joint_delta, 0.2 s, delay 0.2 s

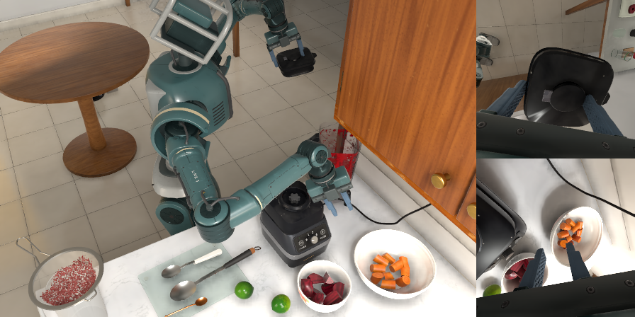R joints 85 69 -76 113 -109 82 -54, 498 -330 211, 45 -5 -89, 89 14 44, 34. L joints 117 77 -83 133 100 -104 -19, 343 306 309, 31 7 -95, 92 25 31, 90. Torso joints 490. Base. Camera 317 -1202 1165, -9 74 -67, 100 9 -3

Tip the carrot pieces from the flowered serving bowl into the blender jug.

R442526459388512378474500 L499501499501498501500480 T501
